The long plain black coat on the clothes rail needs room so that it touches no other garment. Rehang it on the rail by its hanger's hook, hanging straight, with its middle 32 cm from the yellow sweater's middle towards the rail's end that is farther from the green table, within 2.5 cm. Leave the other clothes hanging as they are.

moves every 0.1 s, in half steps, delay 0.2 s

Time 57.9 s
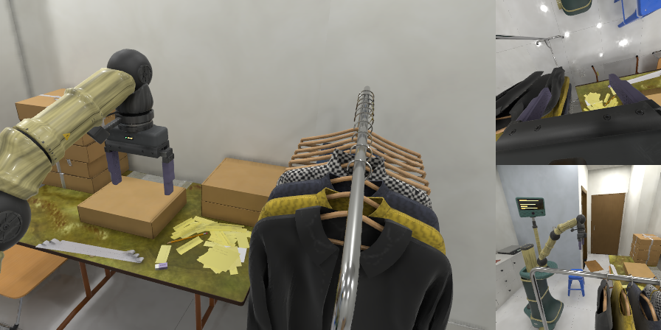C525 R450592412500600499405500530110e416570352

hold
R500496500
R500488500e500488500
R500476500e498472499
R500464500e498460499
R500454500e502460501
R500446500e505464506
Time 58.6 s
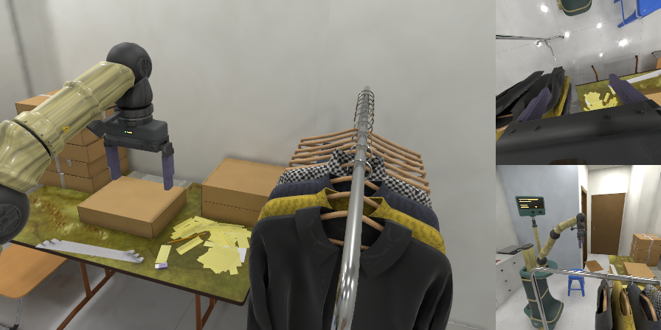C525 R450588412500600499405500530110e416568352

R500450500e505464506
R500456500e502460501
R500458500e498458499
R500456497e498458499
R498456499e500460500
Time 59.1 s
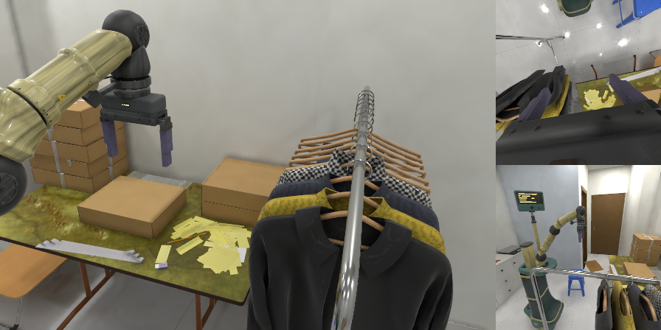C525 R450575412500600499405500530110e417557353

R500456500e502460501
R502458501e502458501
R500458500e498456499
R498460499e497456498
R498458499e500460500
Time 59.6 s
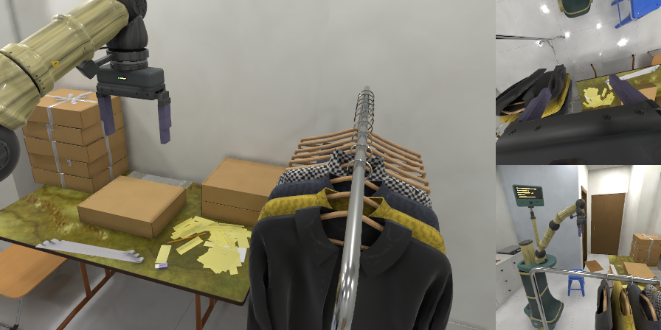C525 R450564412500600499405500530110e417546353

R501460498e500460500
R503460500e500460500
R500460500e500458500
R500462500e500456497
R500468500e494450491
